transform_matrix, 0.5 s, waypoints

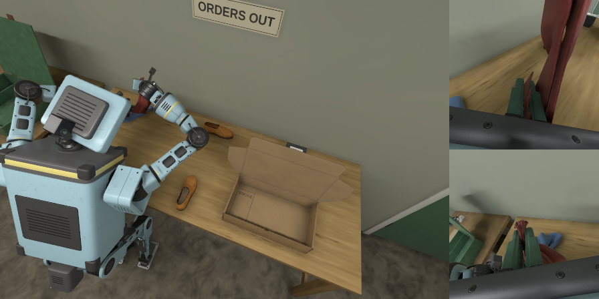R 618 -75 350, 73 56 -39, 43 -82 -38, 6. L 617 -27 146, 43 -82 -38, -90 -42 -12, 4. Base. Camera -269 -641 1071, 60 6 -79, 19 -98 6
right matrix: 0.532 0.431 0.729 0.618 -0.105 -0.820 0.562 -0.075 0.840 -0.376 -0.391 0.350; gripper: 0.006
left matrix: 0.063 -0.901 0.430 0.617 -0.390 -0.419 -0.820 -0.027 0.918 -0.116 -0.378 0.146; gripper: 0.004
base: 0.000 0.000 0.000

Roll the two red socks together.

right matrix: 0.534 0.430 0.728 0.613 -0.107 -0.820 0.562 -0.066 0.839 -0.378 -0.392 0.336; gripper: 0.002
left matrix: -0.669 -0.601 0.437 0.616 -0.573 0.044 -0.818 -0.027 0.472 -0.798 -0.374 0.146; gripper: 0.000
